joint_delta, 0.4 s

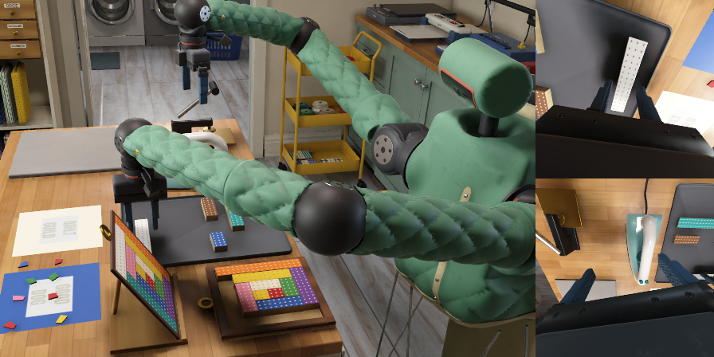R joints 8 107 17 113 -64 105 -152, 528 -568 1135, 0 0 -100, 0 100 0, 110. L joints 108 -1 -99 75 110 -85 -28, 766 -281 950, 0 -1 -100, 98 -20 0, 42. Torso joints 477. Camera 1068 862 1669, -42 -78 -46, -89 46 3

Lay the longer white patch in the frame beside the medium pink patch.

R500499499501499500500500 L497497499496498500479500 T501
